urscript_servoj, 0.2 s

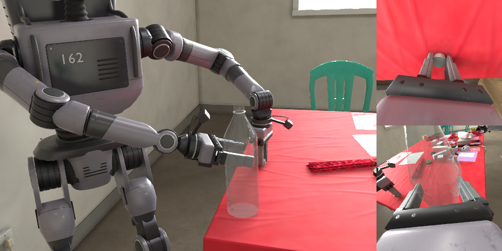R joints 71 -17 -107 48 -117 -5 20, 496 287 166, 32 91 -27, 94 -33 1, 85. L joints -33 67 13 103 -115 73 41, 281 510 17, 1 0 -100, 55 -83 1, 31. Torso joints 378. Camera 1296 -271 583, -85 42 -32, 46 89 -5
servoj([1.2453, -0.2963, -1.8695, 0.8345, -2.0461, -0.0895, 0.3480]) # right
rq_move(24) # right
servoj([-0.5826, 1.1664, 0.2297, 1.7963, -2.0015, 1.2755, 0.7073]) # left
rq_move(172) # left
set_torso([0.378])

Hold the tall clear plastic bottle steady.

servoj([1.2459, -0.2966, -1.8716, 0.8340, -2.0450, -0.0898, 0.3507]) # right
rq_move(31) # right
servoj([-0.5891, 1.1641, 0.2362, 1.8004, -2.0028, 1.2751, 0.7084]) # left
rq_move(131) # left
